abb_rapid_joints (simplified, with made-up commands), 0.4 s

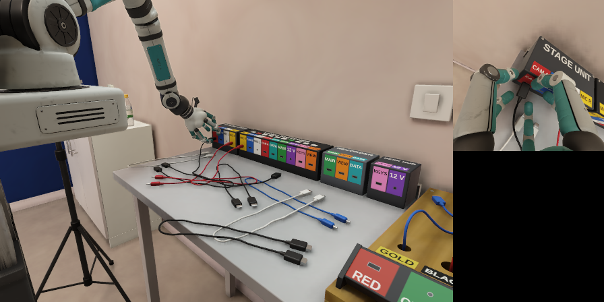R joints -35 56 97 63 -29 79, 677 308 76, 73 -1 -68, -26 -93 -27, 60, tips 0 -41 147, 19 -6 141, 21 30 147, -22 30 146, -35 -12 147. Torso joints 807. Base. Camera -31 -608 350, 62 72 -29, 75 -66 -3
MoveAbsJ [-35.5,55.7,97.5,62.6,-29.1,78.7], v10, fine, tool0;
g_MoveTo 60.3;
Set_thumb [0.0,-40.6,147.0];
Set_index [19.3,-5.6,141.0];
Set_middle [21.3,29.8,146.8];
Set_ring [-21.6,30.3,146.5];
Set_little [-35.1,-11.8,146.7];
Set_torso [807.0];
Set_base [0.0,0.0,0.0];

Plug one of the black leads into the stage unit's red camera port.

MoveAbsJ [-31.6,47.0,107.4,56.1,-28.1,82.5], v200, fine, tool0;
g_MoveTo 56.0;
Set_thumb [0.0,-36.6,147.0];
Set_index [41.4,-14.2,147.3];
Set_middle [21.1,28.7,146.6];
Set_ring [-20.4,28.9,146.4];
Set_little [-33.7,-11.0,146.6];
Set_base [0.5,0.0,-0.1];
